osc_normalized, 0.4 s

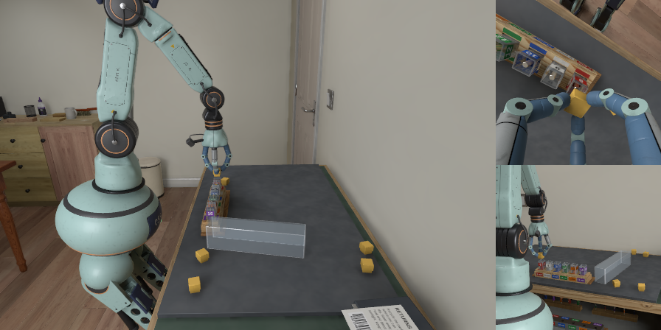R 277 67 123, 1 1 -100, 0 100 1, 23, tips 0 -19 144, 18 9 145, -18 9 145. Base. Camera 392 -961 529, 0 93 -36, 100 0 -2

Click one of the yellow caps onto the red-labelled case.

[-0.008, -0.008, -0.012, 0.016, 0.001, 0.008, 0.88, 0.000, 0.000, 0.000, 0.000, 0.000, 0.000, 0.000, 0.000, 0.000, 0.000, 0.000, 0.000]
